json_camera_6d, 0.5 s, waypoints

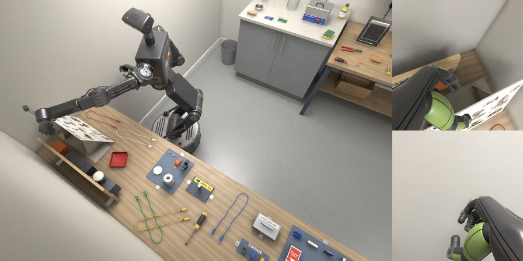R -633 -482 1858, -77 53 36, -59 -80 -9, 13, tips 17 27 106, 18 67 107, 6 43 74, -10 40 66, -21 39 60. L -880 -35 1328, -10 -20 97, 55 -83 -12, 52, tips 15 -13 124, 24 -80 125, 6 -80 126, -10 -40 66, -22 -39 60. Base. Camera 1364, -5 -53 -85
{"right": {"position": [-0.633, -0.482, 1.858], "rotation": [-0.239, 0.279, -0.930, -0.590, -0.802, -0.089], "gripper": 0.013, "thumb": [0.017, 0.027, 0.106], "index": [0.018, 0.067, 0.107], "middle": [0.006, 0.043, 0.074], "ring": [-0.010, 0.040, 0.066], "little": [-0.021, 0.039, 0.060]}, "left": {"position": [-0.880, -0.035, 1.328], "rotation": [-0.831, -0.522, -0.192, 0.547, -0.829, -0.118], "gripper": 0.052, "thumb": [0.015, -0.013, 0.124], "index": [0.024, -0.080, 0.125], "middle": [0.006, -0.080, 0.126], "ring": [-0.010, -0.040, 0.066], "little": [-0.022, -0.039, 0.060]}, "base": [0.000, 0.000, 0.000]}

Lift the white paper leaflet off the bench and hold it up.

{"right": {"position": [-0.633, -0.482, 1.858], "rotation": [-0.238, 0.279, -0.930, -0.590, -0.803, -0.090], "gripper": 0.013, "thumb": [0.017, 0.027, 0.106], "index": [0.017, 0.067, 0.107], "middle": [0.006, 0.043, 0.074], "ring": [-0.010, 0.040, 0.066], "little": [-0.021, 0.040, 0.060]}, "left": {"position": [-0.875, -0.037, 1.365], "rotation": [-0.832, -0.521, -0.191, 0.546, -0.829, -0.119], "gripper": 0.041, "thumb": [0.015, -0.020, 0.124], "index": [0.024, -0.075, 0.125], "middle": [0.006, -0.076, 0.125], "ring": [-0.010, -0.040, 0.066], "little": [-0.021, -0.039, 0.060]}, "base": [0.000, 0.000, 0.000]}
